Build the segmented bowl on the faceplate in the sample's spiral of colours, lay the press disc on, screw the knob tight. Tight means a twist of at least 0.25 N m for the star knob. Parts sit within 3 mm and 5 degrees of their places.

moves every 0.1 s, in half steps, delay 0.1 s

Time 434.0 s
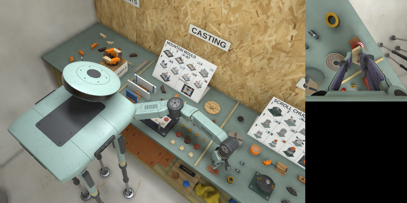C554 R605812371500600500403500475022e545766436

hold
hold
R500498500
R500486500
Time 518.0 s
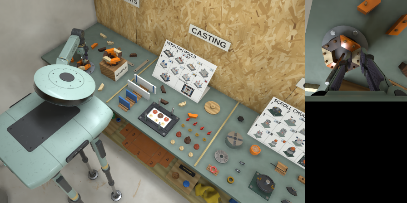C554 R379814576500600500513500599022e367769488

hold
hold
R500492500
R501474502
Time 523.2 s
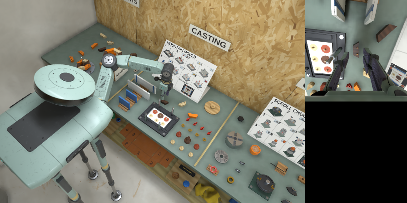C554 R532803491500600500554500584040e444750506

R501460563500548500500
R500486575500558500500
R500506580500564500500
R500518580500562500500
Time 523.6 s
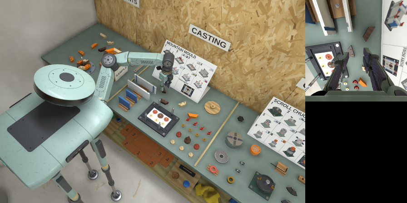C554 R532796504500600499579500561040e444754508

R499540571502556499500
R500556554503542501500
R500560531503526501500
R501554513
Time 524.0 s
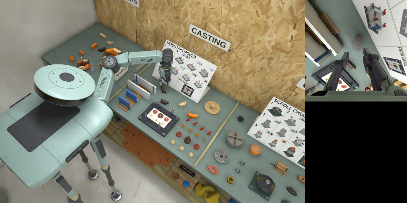C554 R532804517500600500596500529040e444761511

R499546503
R500538500500500500500
R500528500
R500520500
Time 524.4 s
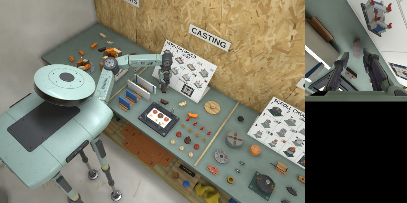C554 R533813518500600500596500527040e443765512

R500510500
hold
hold
R501486497
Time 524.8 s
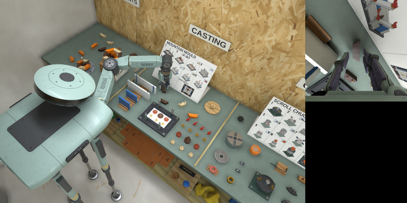C554 R532815518500600500596500527040e443766512

R500466493500496500500
R501438478500482500500
R501420457500466500500
R503416432500448500500
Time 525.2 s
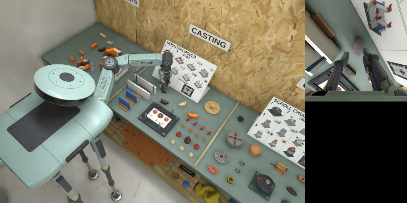C554 R533804513500600500592500538040e444759510

R502430416500436500500e506450480
R502458412500432500500
R502486416500434500500
R501528433498446501500
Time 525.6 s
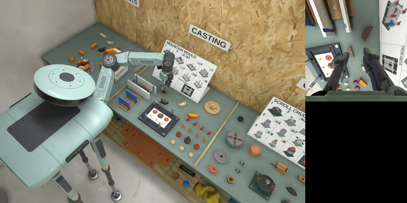C554 R533795496500600501567499575040e445750506

R501560452497460499500
R500572474497478499500
R501566490
R501556497500498500500
